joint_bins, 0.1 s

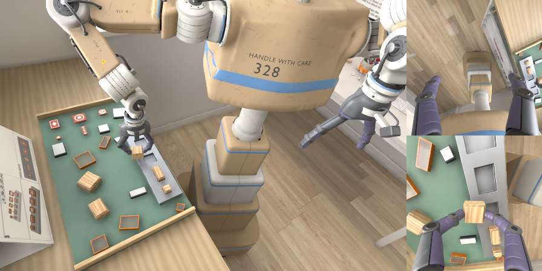R joints 77 94 -119 136 -57 -29 22, 132 -436 74, 0 -1 -100, -19 98 -1, 33, tips 0 -25 145, 0 25 146. L joints 135 -5 -107 85 -73 46 -90, 345 37 386, 0 0 -100, 0 -100 0, 126, tips 0 75 146, 0 -74 147. Torso joints 622. Base. Camera 670 -359 767, -66 17 -74, 10 98 15

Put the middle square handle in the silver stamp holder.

124 118 127 132 130 120 126 38 128 128 128 128 128 128 128 128 128 128 128 128 128 255 128 128 128 128 128 128 128 128 128 128
